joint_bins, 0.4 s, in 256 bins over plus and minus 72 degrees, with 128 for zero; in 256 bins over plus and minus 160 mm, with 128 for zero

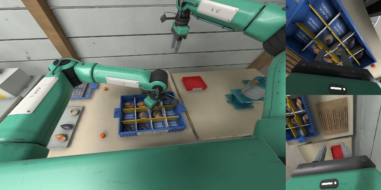R joints 111 37 -100 78 -75 95 -49, 677 -248 302, 1 0 -100, 100 1 1, 50. L joints 86 6 -91 112 -95 90 -35, 389 -92 115, 1 1 -100, -63 78 0, 52. Torso joints 596. Base. Camera 128 -9 581, 61 -5 -79, -9 -100 0

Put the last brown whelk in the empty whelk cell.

128 128 128 128 128 128 128 115 128 157 128 155 127 128 137 121 128 128 128 128
